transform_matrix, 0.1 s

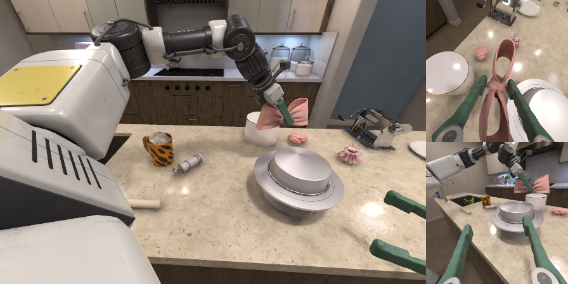R 566 -13 172, -2 99 -14, 100 3 7, 121. L 776 320 202, 57 -27 -78, -43 -90 0, 49. Camera 201 66 466, 56 63 -54, 74 -67 0
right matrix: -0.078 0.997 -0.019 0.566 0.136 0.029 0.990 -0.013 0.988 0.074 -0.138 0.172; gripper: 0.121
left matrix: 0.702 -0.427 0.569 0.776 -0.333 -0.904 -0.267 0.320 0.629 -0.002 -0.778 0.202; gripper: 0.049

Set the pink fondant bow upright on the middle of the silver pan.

right matrix: -0.078 0.997 -0.018 0.566 0.137 0.029 0.990 -0.013 0.988 0.075 -0.138 0.172
left matrix: 0.678 -0.496 0.542 0.744 -0.384 -0.868 -0.315 0.278 0.627 0.005 -0.779 0.207; gripper: 0.047
